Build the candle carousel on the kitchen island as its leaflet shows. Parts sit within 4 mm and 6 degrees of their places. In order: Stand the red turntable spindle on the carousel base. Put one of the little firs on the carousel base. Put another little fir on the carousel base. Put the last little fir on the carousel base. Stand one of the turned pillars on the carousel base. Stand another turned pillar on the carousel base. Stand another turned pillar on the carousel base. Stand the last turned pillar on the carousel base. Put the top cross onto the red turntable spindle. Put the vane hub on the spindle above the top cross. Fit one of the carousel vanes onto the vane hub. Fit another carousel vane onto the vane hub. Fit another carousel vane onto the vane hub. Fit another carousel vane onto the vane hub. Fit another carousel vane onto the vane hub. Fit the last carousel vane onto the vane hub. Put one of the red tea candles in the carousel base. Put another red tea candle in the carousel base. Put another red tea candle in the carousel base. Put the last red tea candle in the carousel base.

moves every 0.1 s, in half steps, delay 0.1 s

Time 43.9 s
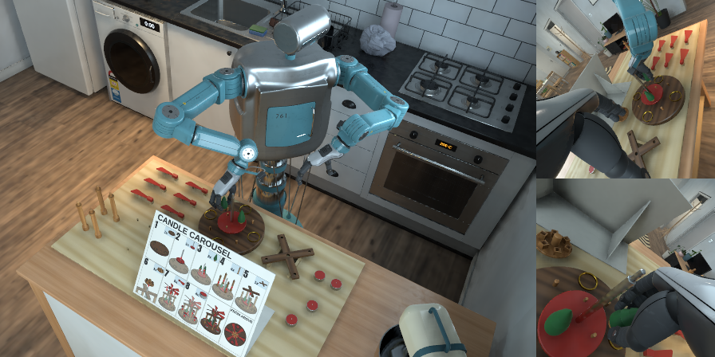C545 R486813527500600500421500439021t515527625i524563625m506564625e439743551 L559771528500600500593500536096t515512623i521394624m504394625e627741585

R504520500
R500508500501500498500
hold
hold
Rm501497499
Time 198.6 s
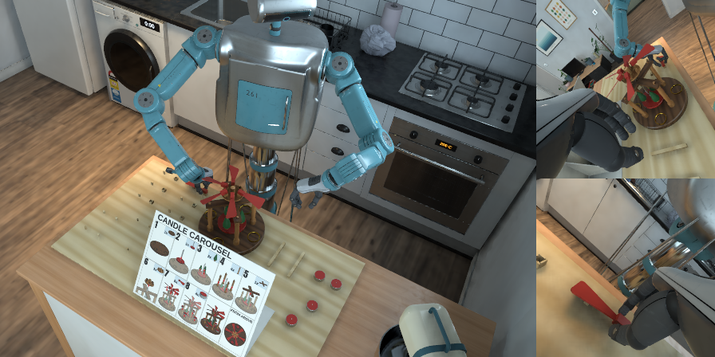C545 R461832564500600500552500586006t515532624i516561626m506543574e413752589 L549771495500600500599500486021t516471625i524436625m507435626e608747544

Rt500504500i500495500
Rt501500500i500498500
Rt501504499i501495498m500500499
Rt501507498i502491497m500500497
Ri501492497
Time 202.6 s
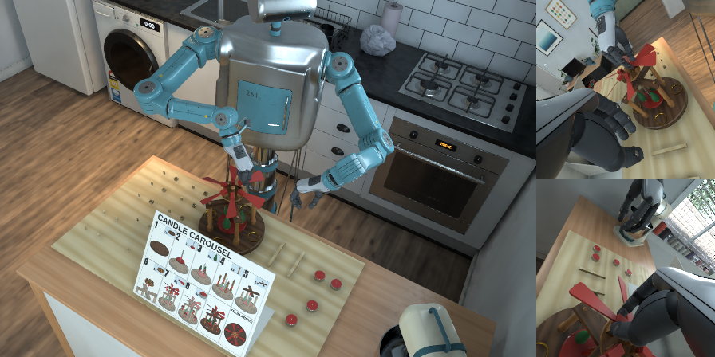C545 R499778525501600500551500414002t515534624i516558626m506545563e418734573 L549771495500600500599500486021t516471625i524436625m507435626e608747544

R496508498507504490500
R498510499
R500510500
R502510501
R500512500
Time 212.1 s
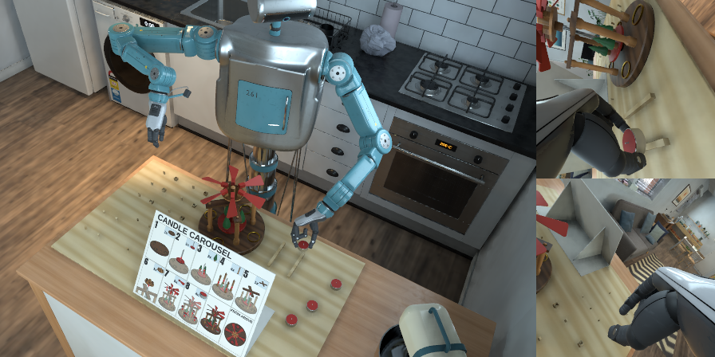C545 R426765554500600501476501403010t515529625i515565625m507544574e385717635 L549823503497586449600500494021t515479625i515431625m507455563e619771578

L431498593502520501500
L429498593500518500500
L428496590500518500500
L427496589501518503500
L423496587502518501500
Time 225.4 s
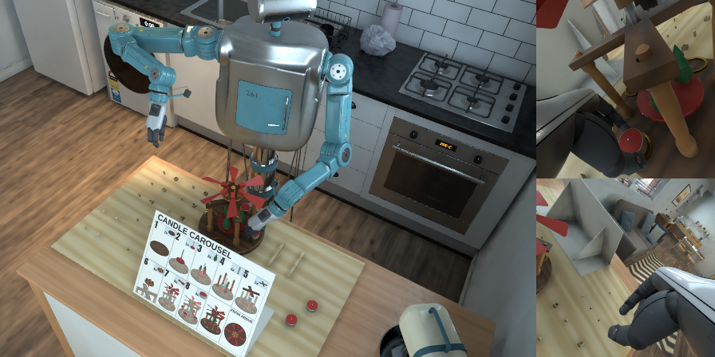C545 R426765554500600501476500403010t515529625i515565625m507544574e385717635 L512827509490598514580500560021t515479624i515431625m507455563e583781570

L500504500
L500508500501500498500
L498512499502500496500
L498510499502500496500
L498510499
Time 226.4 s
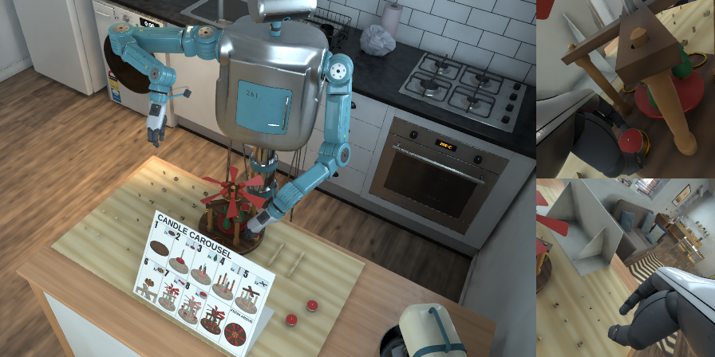C545 R426766554500600501476500403010t515529625i515565625m507544574e385717635 L511829508491598515580498560021t515479624i516431625m507455563e582781569

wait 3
Lt501494499i500504499
L501500503t500499500i500501500
Lt500501500i500499500
Lt500502500i500499500
Lt500502500i500498500
Lt500503500i500498500
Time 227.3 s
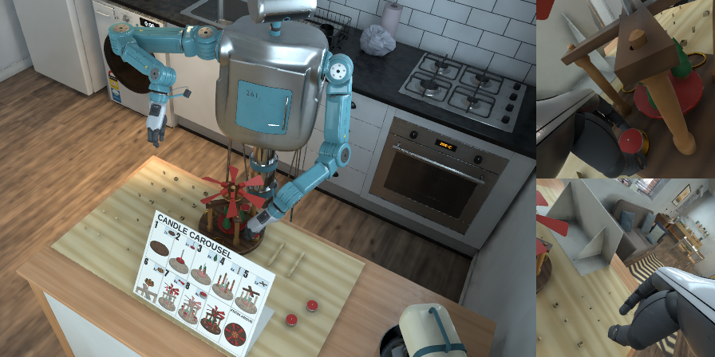C545 R426766554500600501476500403010t515529625i515565625m507544574e385717635 L512829509492598515580498560024t515481624i515429625m507455563e582781569

Lt500504500i500496500
Lt500503500
Lm500500501
Li500498500m500501505
Lm500500506
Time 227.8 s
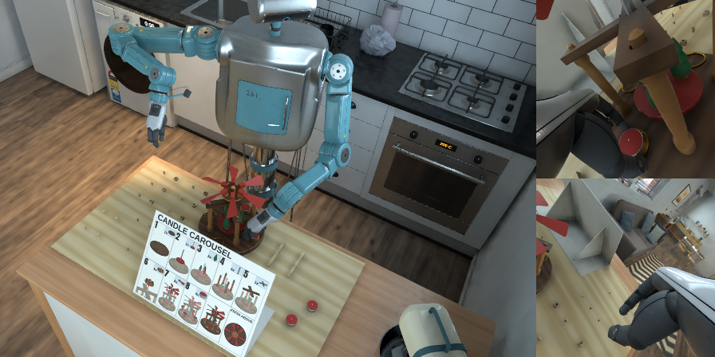C545 R426766554500600501476500403010t515529625i515565625m507544574e385717635 L512829509492598515580497560029t515484624i515425625m507455564e582781569

Li500498500m500500506
Lm500500506
Lt500499500
Lm499500503
hold
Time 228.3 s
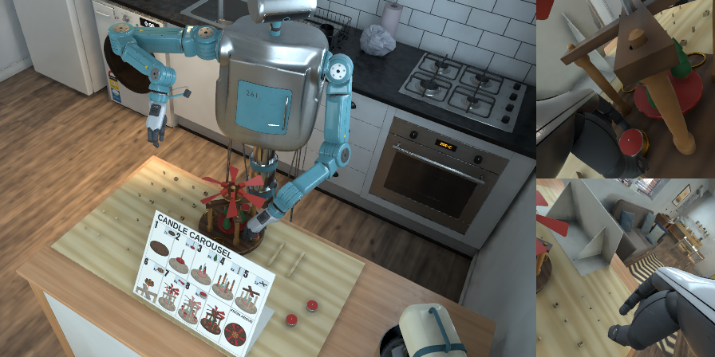C545 R426766554500600501476500403010t515529625i515565625m507544574e385717635 L512829509492598515580498560029t515484624i515423625m507456573e582781569

L506492492m500500501
L512480484
L520464472498500499500
L527454466
L534442461496500498500
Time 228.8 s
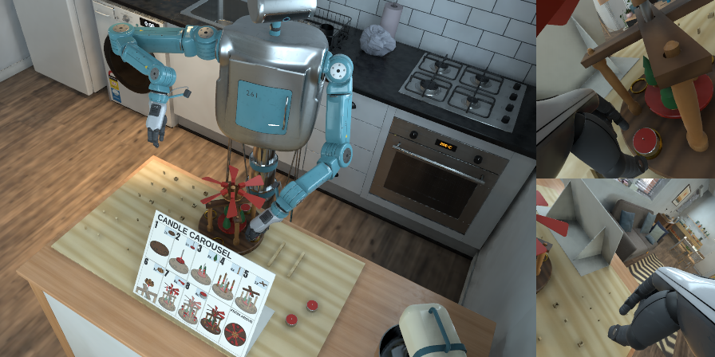C545 R426766554500600501476500403010t515529625i515565625m507544574e385717635 L516821503492599514580498560029t515483624i515423625m506456574e584779566

L538426458495500497500
L534412465494500495500
L526400477494500495500
L514394493494500495500
L500390509493500497500
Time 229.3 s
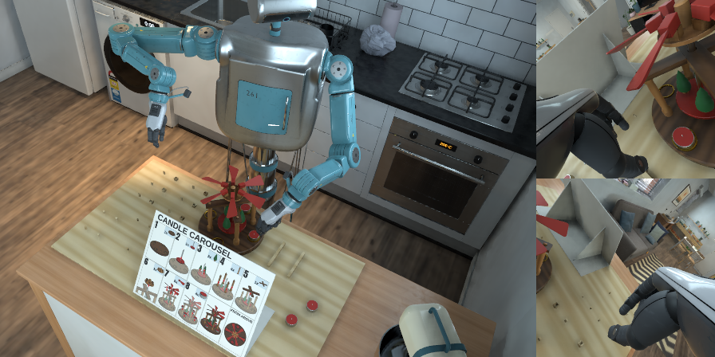C545 R426766554500600501476500403010t515529625i515565625m507544574e385717635 L523799496495600508579498561029t515483624i515423625m506456574e589772558

L482394525491500496500
L469400536492500494500
L460416543494500495500
L455432543495500496500
L460454537496502498500
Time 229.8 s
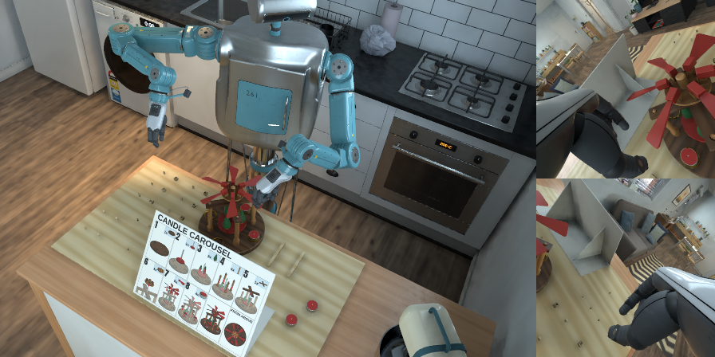C545 R426766554500600501476501403010t515529625i515565625m507544574e385717635 L514774506500600501579500561029t515483624i515423625m506456574e584767551

L472470526496502498500
L483486516
L493494506
hold
hold
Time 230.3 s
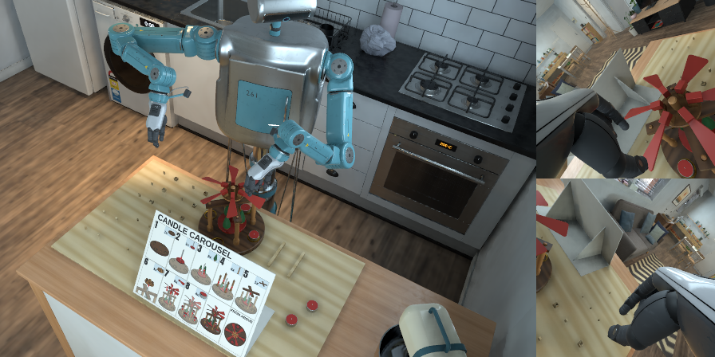C545 R426766554500600501476500403010t515529625i515565625m507544574e385717635 L511771509500600500580500560029t515483624i515423625m506456574e580766550

hold
B500500497
B500501490
B499503481
B499504472
B499505464
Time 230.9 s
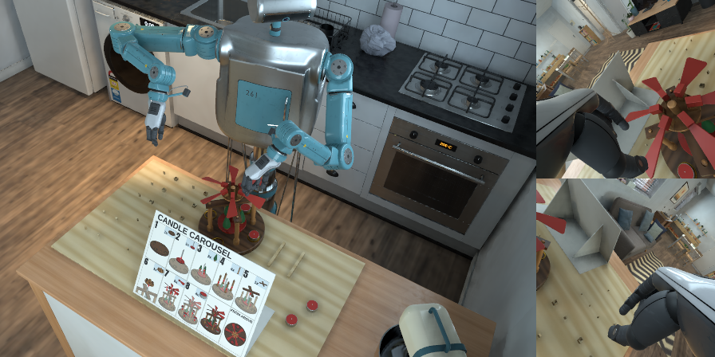C545 R423766558500600501472501404010t515529625i515565625m507544574e386717642 L507771509500600500582500557029t515483624i515423625m506456574e577766547

B498506456
B498507448
B498507441
B498508436
B498509431
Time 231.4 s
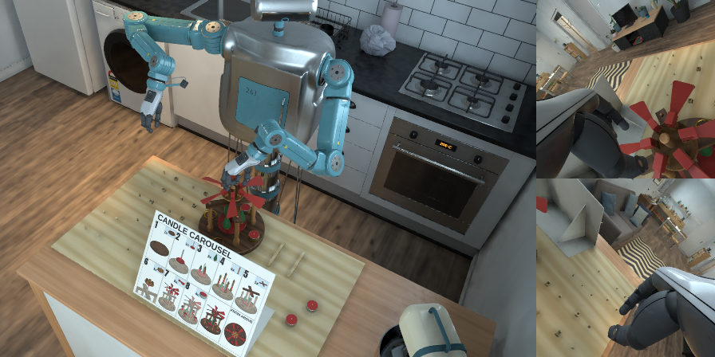C545 R415765581500600501452500412010t515529625i515565625m507544574e396717669 L487771515500600500593500538029t515483624i515423625m506456574e564766537

B498510426
B498510423
B498510421
B497510420
B497511419
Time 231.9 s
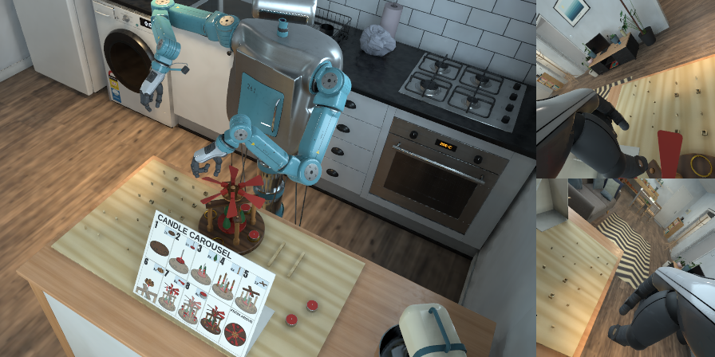C545 R412766609500600501431500428010t515529625i515565625m507544574e420717703 L464771527500600500599500512029t515483624i515423625m506456574e542766527

B498511420
B498510421
B498510424
B498509428
B498509433
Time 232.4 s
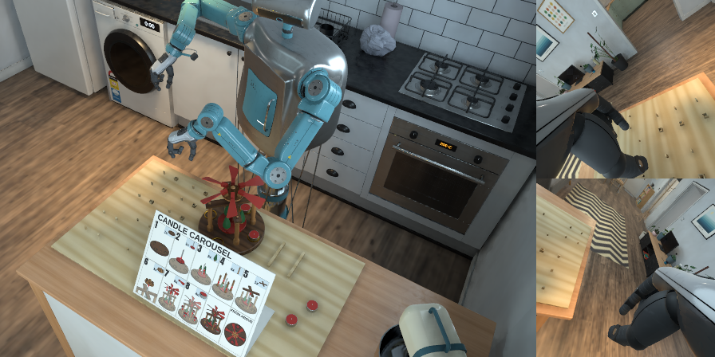C545 R419766644500600501411500454010t515529625i515565625m507544574e452717728 L441771550500600499598500480029t515483624i515423625m506456574e518766525

B498508438
B498507444
B498506452
B498505459
B499504467
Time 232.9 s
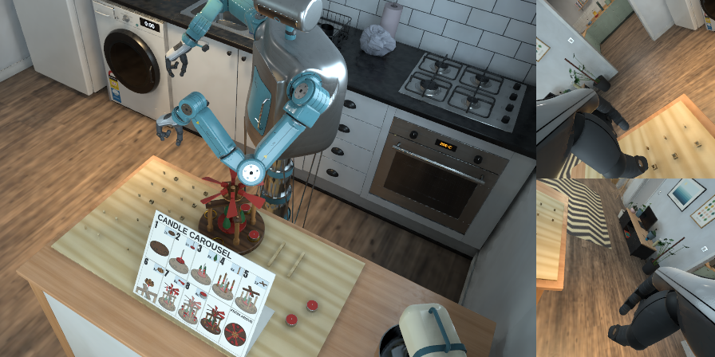C545 R428766663500600501404500471010t515529625i515565625m507544574e479717740 L432771566500600499592500462029t515483624i515423625m506456574e501766527

B499503476
B499502485
B500501493
hold
hold
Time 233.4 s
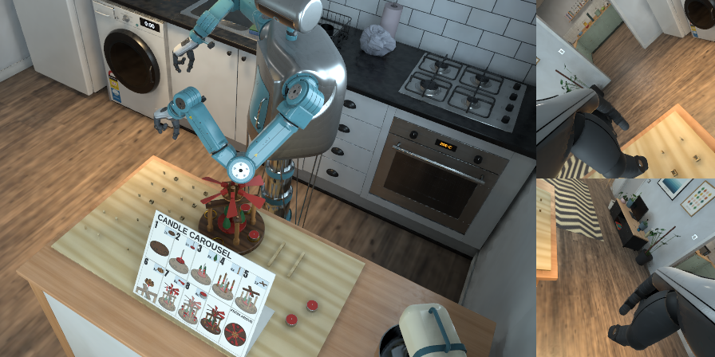C545 R432765669500600501403500478010t515529625i515565625m507544574e485717742 L429771572500600499590500456029t515483624i515423625m506456574e497766528

L501480498t500503500i500497500
L506460492t500504500i500496500
L520458467497494501500
L536466439497488501500e518486449
L550478413495484502500e543480414
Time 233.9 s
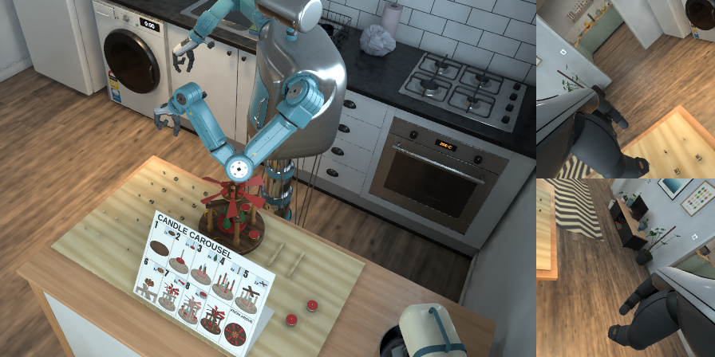C545 R432766669500600501403500478010t515529625i515565625m507544574e485717742 L432764567499600498591500458034t515487624i515419625m506456574e497763523

L558488397495482502500e564474398
L559494391496480500500
L557498390496480500500
L557500390494480499500
L557504390493480501500
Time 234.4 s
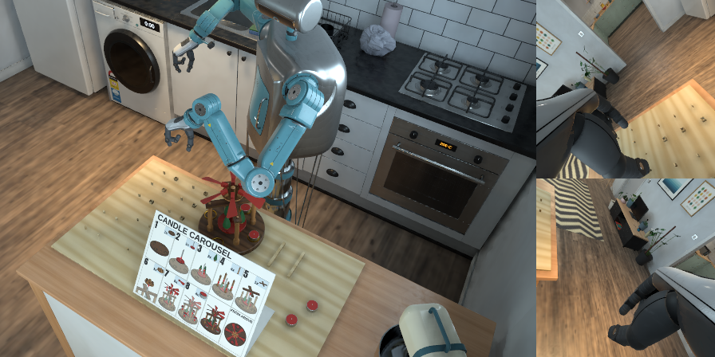C545 R432766669500600501403500478010t515529625i515565625m507544574e485717742 L447761540498600494597500474035t515487624i515419625m506456574e518759502

L559508391493480501500
L562512392494480499500e608486463
L566516394494480499500e610490477
L569520398494480499500e608498492
L572526404492482498500e601510511
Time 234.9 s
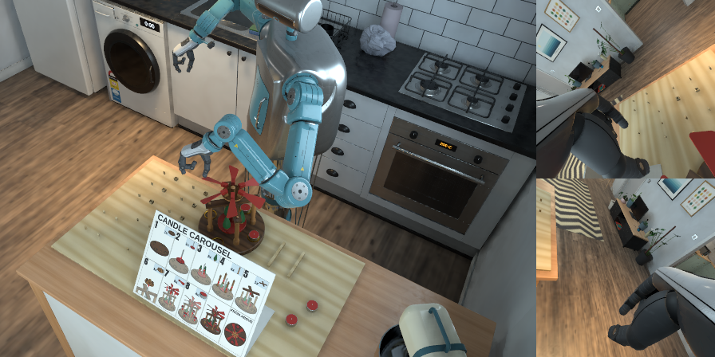C545 R432766669500600501403500478010t515529625i515565625m507544574e485717742 L463764511499599488600500492035t515487624i515419625m506456574e547757493

L575528407492480498500e593524529
L581534410492480498500
L585538414492480498500
L589542420492480498500
L591546426494478499500
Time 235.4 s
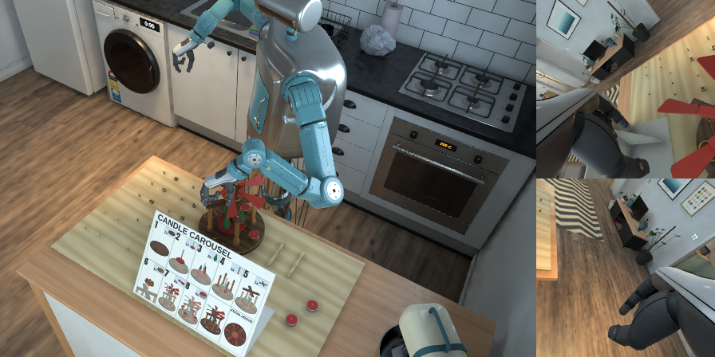C545 R432766669500600501403500478010t515529625i515565625m507544574e485717742 L484772487501598482600500509035t515487624i515419625m506456574e569764505

L593550431495478497500
L595554436493480497500
L596556442493480497500
L597558444493480497500
L598558447495480497500
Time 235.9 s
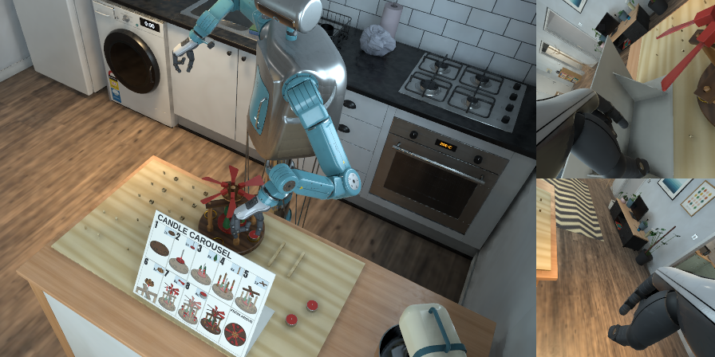C545 R432766669500600501403500478010t515529625i515565625m507544574e485717742 L512787468507597477596500529035t515487624i515419625m506456574e585769523

L598560452495480497500
L598562453493480497500
L595564454493480497500
L595566454493480497500
L595568454495480497500
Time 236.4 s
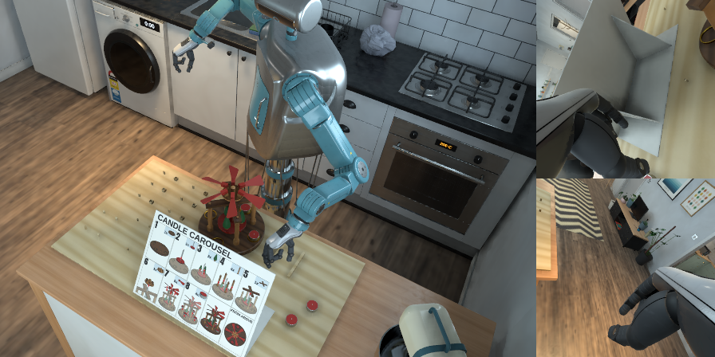C545 R432766669500600501403500478010t515529625i515565625m507544574e485717742 L535802457512596474590500544035t515487624i515419625m506456574e592770536

L590570456495480496500
L585568456494480495500
L571566463495482497500e488514507
L554560470496486498500
L531552482496492498500
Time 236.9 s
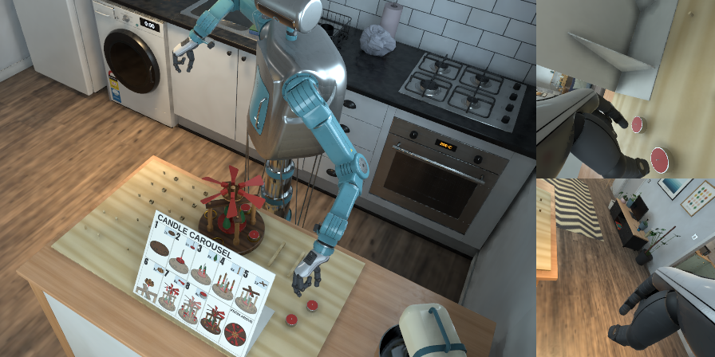C545 R432766669500600501403500478010t515529625i515565625m507544574e485717742 L558820446519595473581500559035t515487624i515419625m506456574e591772539

L511540490
L504524497
hold
hold
hold
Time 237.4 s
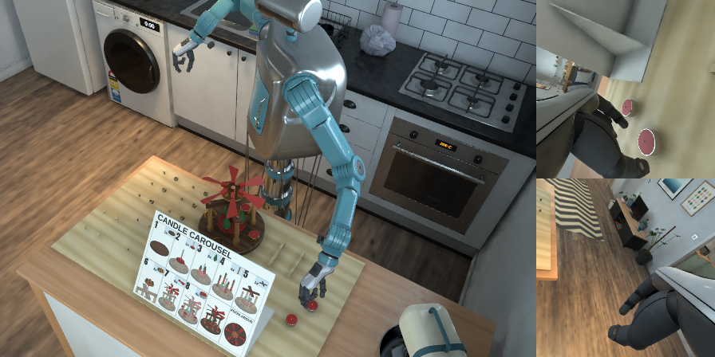C545 R432765669500600501403500478010t515529625i515565625m507544574e485717742 L561827444521594472580500560035t515487624i515419625m506456574e589773538

hold
L497518501
L496536500503500499500
L497540501
L498532499
L500520500
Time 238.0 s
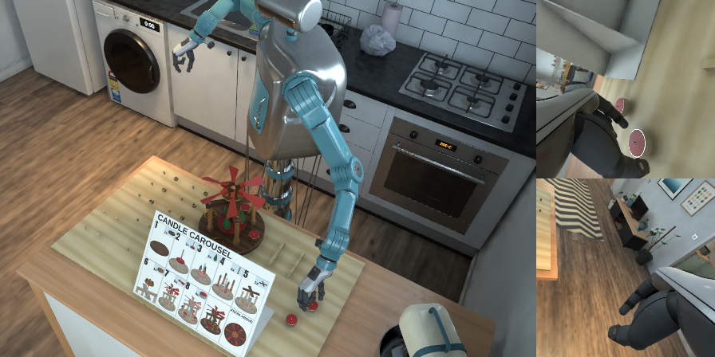C545 R432766669500600501403500478010t515529625i515565625m507544574e485717742 L560834444521594474580499560035t515487624i515419625m506456574e587774537

L500506500
hold
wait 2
Lt500494500i500505500
hold
Li500505500
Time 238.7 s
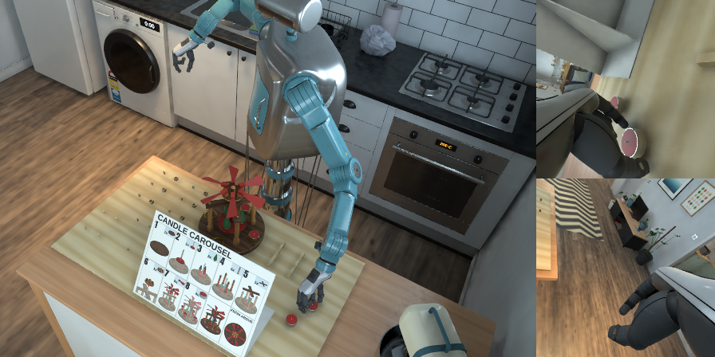C545 R432766669500600501403500478010t515529625i515565625m507544574e485717742 L560835444521594473580499560031t515485624i515421625m506456574e587774537

Lt500496500i500504500
Lt500496500i500504500
Lt500496500i500504500
Lt500496500i500504500
Lt500496500i500504500
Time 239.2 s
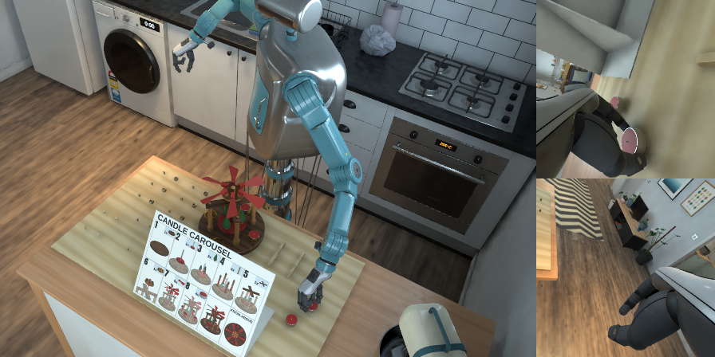C545 R432766669500600501403500478010t515529625i515565625m507544574e485717742 L560835444521594473580499560021t515478625i515428625m507456574e587774537

Lt500499500i500501500
Lt500495499i500504499m500500498
Lt500493498i501507499m500500497
Lm500500497
Lt500492499i501508499m500500497
L500496500m500500497
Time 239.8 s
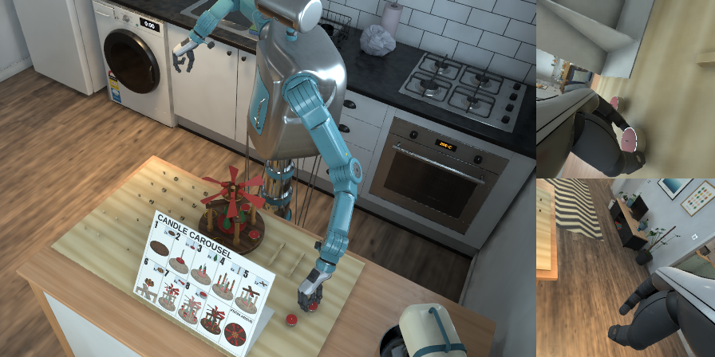C545 R432766669500600501403500478010t515529625i515565625m507544574e485717742 L560835444521594473580499560020t515477624i515429625m507456571e587774537

L499480502m500500497
L496460503m500500497
L486438507500496500500
L470422512500492500500m500500497e500502513
L453410520500490500500e490510513
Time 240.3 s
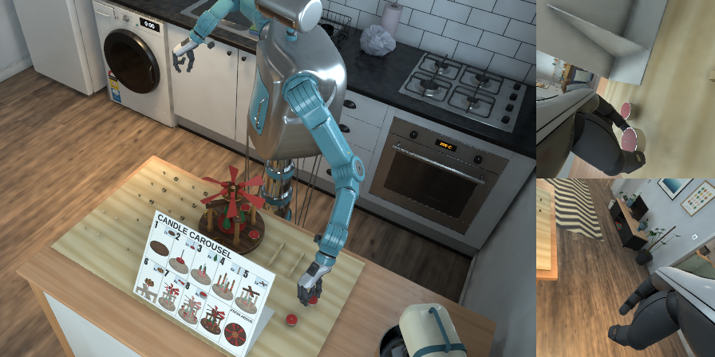C545 R432765669500600501403500478010t515529625i515565625m507544574e485717742 L557822446522594474578499562020t515477625i515429625m507456567e588773539

L440404524500488500500m500500497
L431404529500486500500
L424406530500486500500
L418412532500486500500m500499499
L414416532500486500500
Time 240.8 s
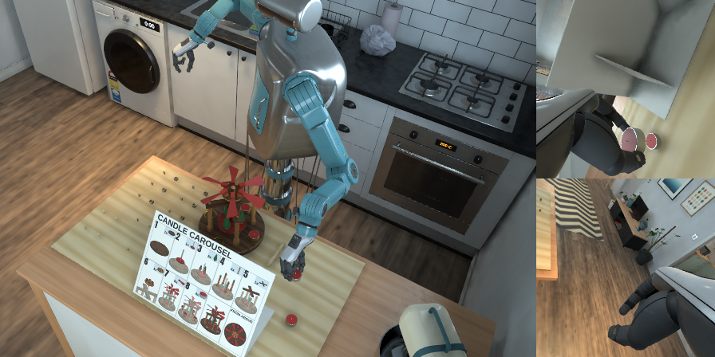C545 R432766669500600501403500478010t515529625i515565625m507544574e485717741 L539798453525594476570500571020t515477625i515429625m507456564e582776536

L410422535500488500500
L407430538500488500500
L401438541502486501500
L397444544502486501500
L395452548500488500500
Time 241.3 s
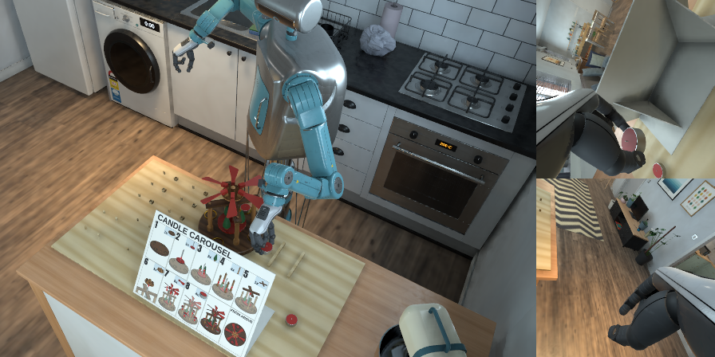C545 R432765669500600501403500478010t515529625i515565625m507544574e485717741 L514780464527594479561500580020t515477625i515429625m507455563e565777520

L400462548500488500500
L422474538500490500500e453462431
L445484527502494501500e517412399
L461494521502496501500e530394399
L466496521502496501500e507404421
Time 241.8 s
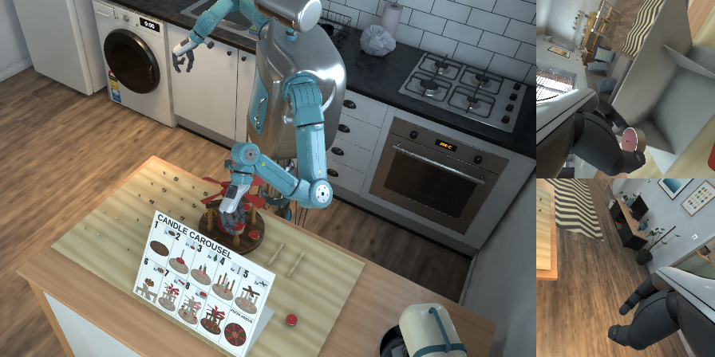C545 R432765669500600501403500478010t515529625i515565625m507544574e485717741 L494773474529594481553501585020t515477625i515429625m507455563e558762499

L463496522502496501500e487418439
L458494524502496501500e474424448
L457496526504496502500e461430457
L457498526504496502500e452436466
L456498528502494501500e447442472
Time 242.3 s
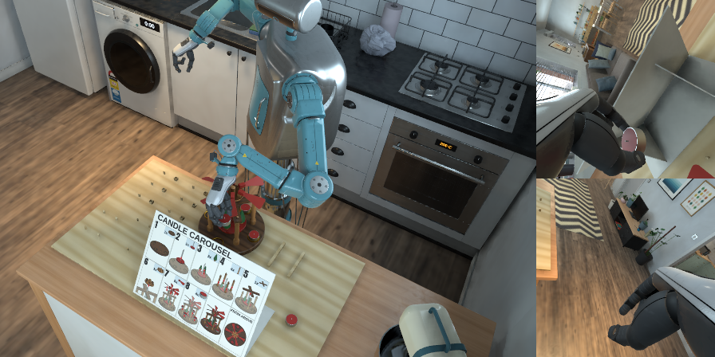C545 R432766669500600501403500478010t515529625i515565625m507544574e485717742 L484772480530594482550500587020t515477625i515429625m507455563e550743486

L456498528502494501500e445448480
L455500529502494501500e442452486
L456504532502494501500e440456491
L456506532500494500500e437460497
L456506532500496500500e439466502
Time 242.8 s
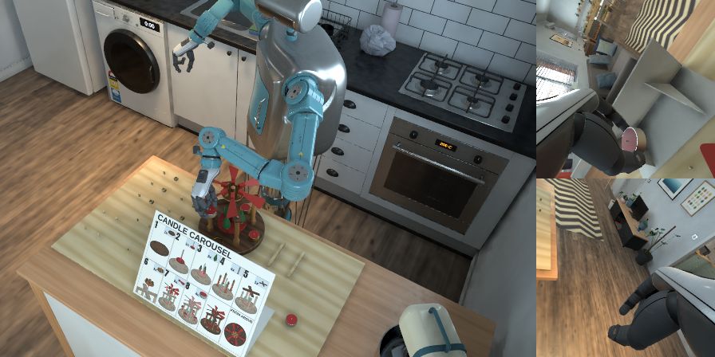C545 R432765669500600501403500478010t515529625i515565625m507544574e485717741 L473773487531594485545500590020t515477625i515429625m507455563e534731483

L451508539500494500500e429468509
L433518557502492501500t502493498e406474521
L421526573500488500500e387482537
L420538584500488500500e384496553
L430552586500488500500e393500562
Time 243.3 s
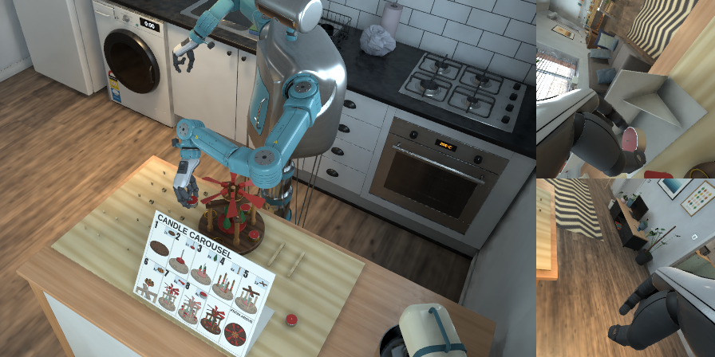C545 R432765669500600501403500478010t515529625i515565625m507544574e485717741 L455778503532594487536500593020t516477624i515429625m507455563e508726490

L450568587499488502500e408498563
L469578585499486502500e418496565
L492588578502486501500t499493499e432502563
L513594570502486501500e449508556
L535598557501486503500e471532542
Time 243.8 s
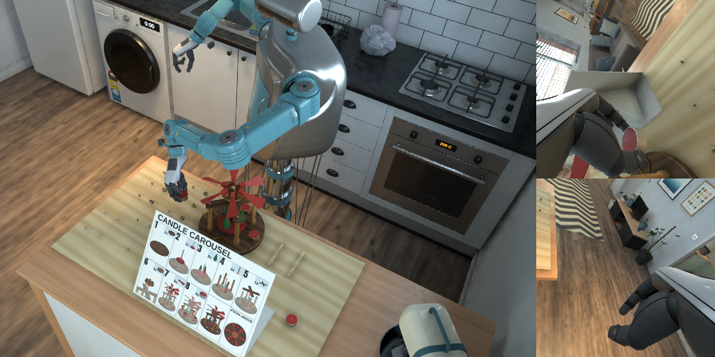C545 R432766669500600501403500478010t515529625i515565625m507544574e485717741 L450802526534594491523501597020t516477624i515429625m507455563e488726507

L552598545499488502500e492552527
L562592532500488500500e507558514
L563580521502490501500e514552507
L557562511502492501500e518540500
L549548504e518528495
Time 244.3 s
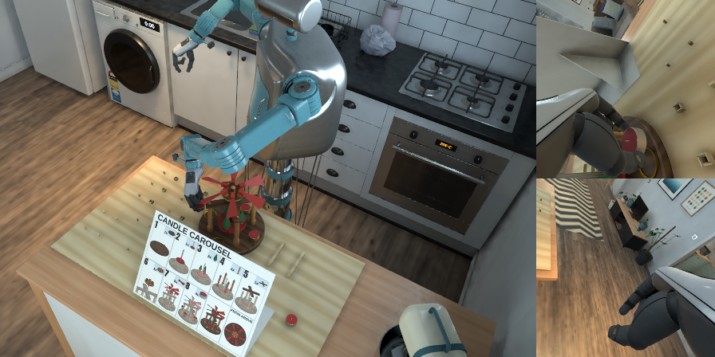C545 R432765669500600501403500478010t515529625i515565625m507544574e485717742 L464822533534594494515501599020t515477624i515429625m507455563e489739511

L540534499
L530522497
L517512497
hold
hold
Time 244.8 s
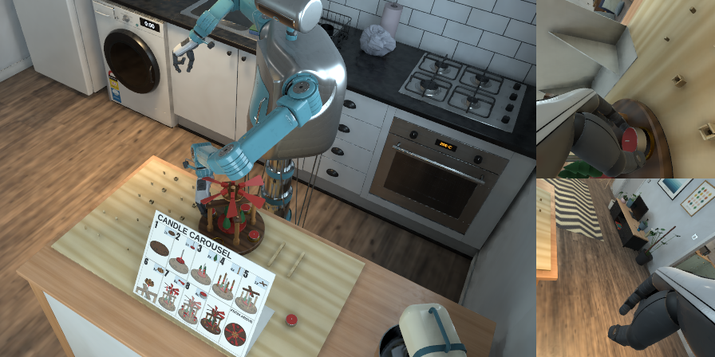C545 R432766669500600501403500478010t515529625i515565625m507544574e485717742 L470827532534594495514500599020t515477624i515429625m507455563e492742510

hold
L499502502
L499508502
L501512503
L500510500
L500508500
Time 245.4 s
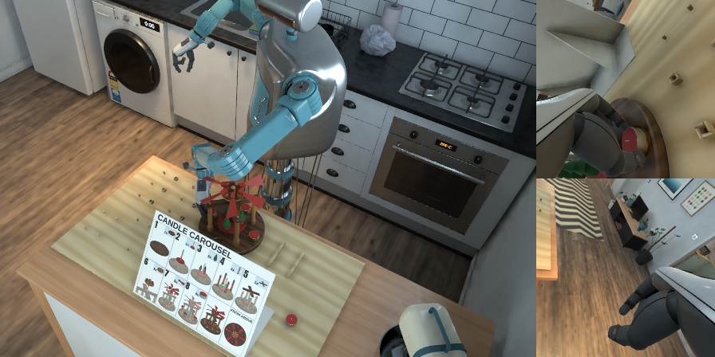C545 R432766669500600501403500478010t515529625i515565625m507544574e485717742 L470829532534594495514500599020t515477624i515429625m507455563e492744511

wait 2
Lt501494499i501506499
Lt500497500i500503500
Lt500501500i500499500
Lt500501500i500499500
Lt500502500i500498500
Lt500502500i500498500
Lt500505500i500495500m500500501
Li500495500m500501505
Li500495500m500500506
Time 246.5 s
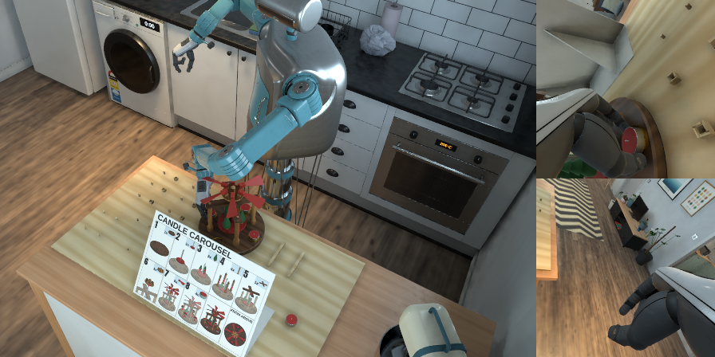C545 R432766669500600501403500478010t515529625i515565625m507544574e485717742 L470830533534594495514500599027t515481624i515424625m507455563e492744511

Li500499500m500500506
Lm500500506
Li500501500
Lm500501504
hold
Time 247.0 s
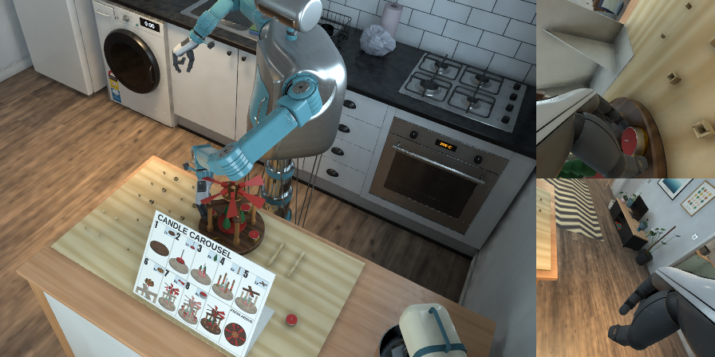C545 R432765669500600501403500478010t515529625i515565625m507544574e485717742 L470830532534594495514500599029t515484624i515422625m507457574e492744511

hold
hold
Le515520496
Le528536493
Le531542495
Le532540498
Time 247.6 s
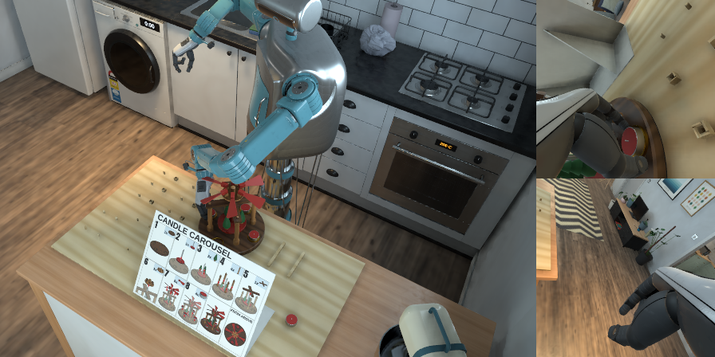C545 R432766669500600501403501478010t515529625i515565625m507544574e485717742 L470830533534594495514500599029t515484624i515422625m507457574e496749510

L500500500t500502500i500499500e530540501
L488490501t500504500i500496500e515522505
L475476501500498500500
L456466490501494503500
L444468473501488507500
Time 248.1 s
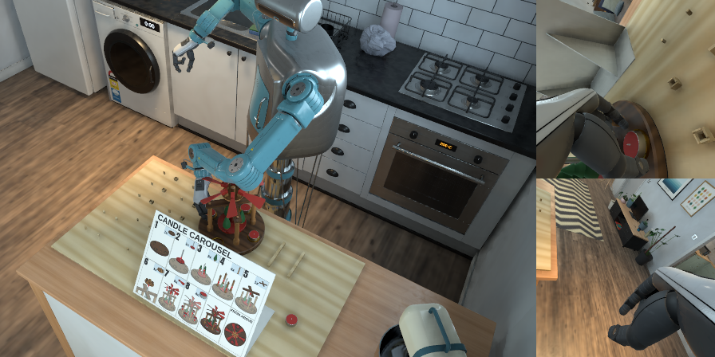C545 R432765669500600501403500478010t515529625i515565625m507544574e485717742 L467826532534594495513500599034t515487624i515419625m507457574e499753510

L435470445500480513500
L433472417499472520500
L445464401498468523500
L462454393498466523500e518462458
L493444395498466523500
